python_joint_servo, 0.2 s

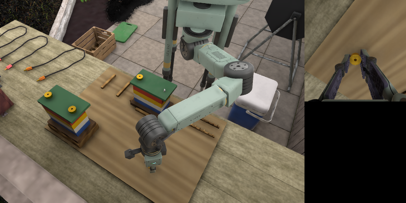R joints -34 111 94 82 69 89 19, 797 -85 66, 1 0 -100, -92 -40 -1, 25. Torso joints 616. Base. Camera 1076 -22 824, -59 -13 -80, -21 98 0
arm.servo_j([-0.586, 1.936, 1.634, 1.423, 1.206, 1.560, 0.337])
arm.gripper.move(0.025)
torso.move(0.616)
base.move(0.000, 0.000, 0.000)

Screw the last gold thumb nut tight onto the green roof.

arm.servo_j([-0.663, 1.950, 1.523, 1.560, 1.190, 1.618, -0.130])
arm.gripper.move(0.001)
